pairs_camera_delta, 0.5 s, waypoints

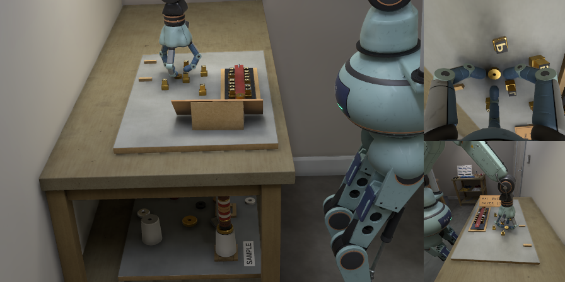R -99 -200 1779, 3 87 49, 70 33 -63, 34, tips 0 -25 133, 22 13 133, -22 12 133. Base. Camera 722, -4 -87 -49

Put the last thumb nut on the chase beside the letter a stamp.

position x=+0 y=+10 z=+6 grip=+1 index index_x=+0 index_y=+0 index_z=+0 middle middle_x=+0 middle_y=+0 middle_z=+0 | base forward=-1 left=+0 turn_left=+0.0
